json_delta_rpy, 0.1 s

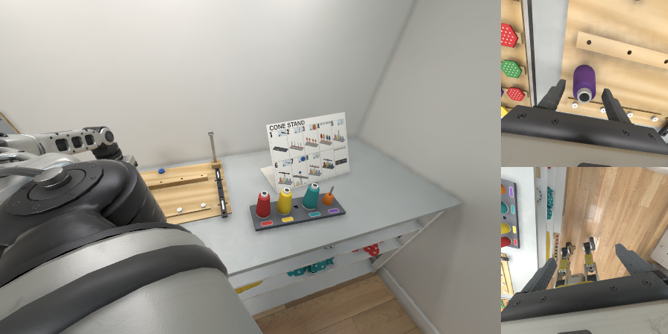R 374 -151 392, 0 0 -100, 0 -100 0, 110. L 41 719 103, 0 0 -100, 89 -45 0, 68. Base. Head 49 38. Camera 96 66 554, 51 60 -62, 76 -65 0

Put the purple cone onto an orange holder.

{"left": {"position": {"x": 0.1, "y": 0.2, "z": -0.8}}}
